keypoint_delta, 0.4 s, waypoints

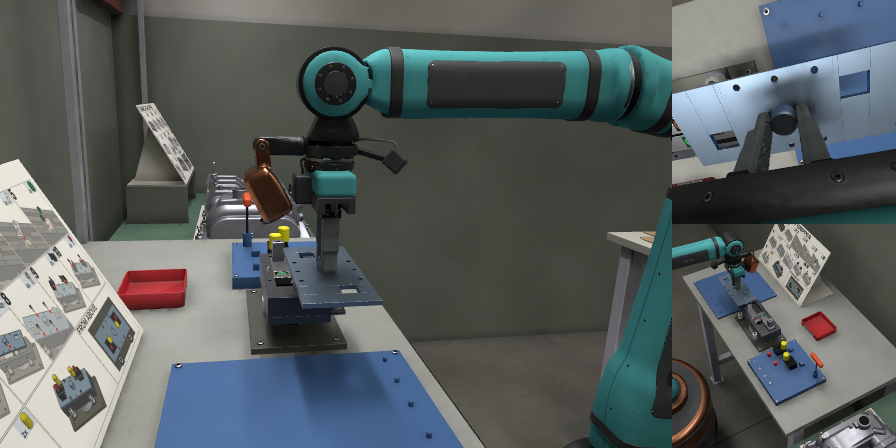R -6 208 672, 0 100 1, 19 1 -98, 25. Camera 1241, 1 23 97, 100 -3 0

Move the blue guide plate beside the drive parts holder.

R528549425506501473496501522
